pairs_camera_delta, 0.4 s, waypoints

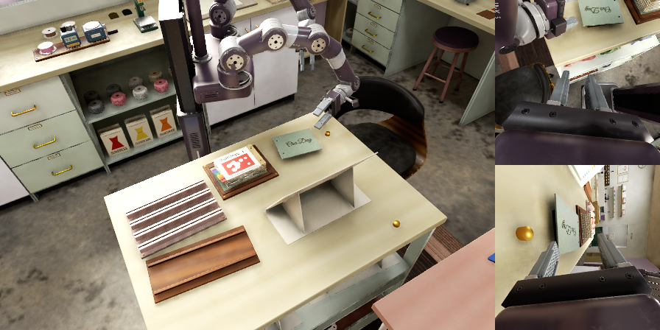R 280 -181 1431, -65 71 -28, -21 -53 -82, 70. L 255 -413 1535, 3 99 10, -100 3 7, 30. Base. Camera 1011, -6 -68 -73

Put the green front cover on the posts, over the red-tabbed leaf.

R: position x=-16 y=+24 z=+11 rotation rx=+0.0 ry=-0.1 rz=-0.1 | L: position x=+0 y=+0 z=+0 | base forward=+0 left=+0 turn_left=+0.0
